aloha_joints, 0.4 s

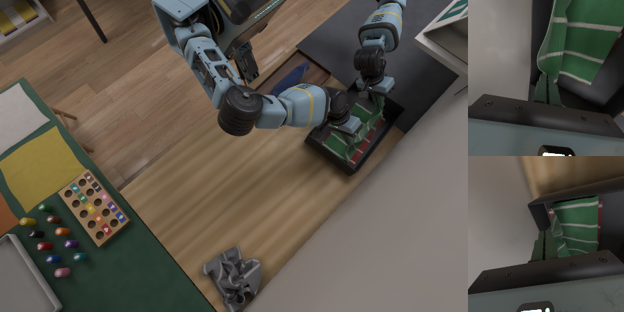R joints 125 22 -114 97 -122 52 1, 615 -50 133, 59 18 -79, -80 3 -60, 2. L joints 105 32 -91 103 44 -85 -14, 599 155 118, 58 16 -80, -81 3 -59, 2. Torso joints 426. Base. Camera 600 -584 1004, -24 23 -94, 69 72 0
[1.839, 0.557, -1.593, 1.796, 0.763, -1.478, -0.247, 0.02, 2.182, 0.382, -1.998, 1.697, -2.134, 0.910, 0.010, 0.02, 0.426, 0.000, 0.000, 0.000]

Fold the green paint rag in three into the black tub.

[1.810, 0.579, -1.590, 1.840, 0.774, -1.479, -0.223, 0.01, 2.169, 0.382, -2.008, 1.737, -2.129, 0.940, 0.019, 0.00, 0.426, 0.000, 0.000, 0.000]
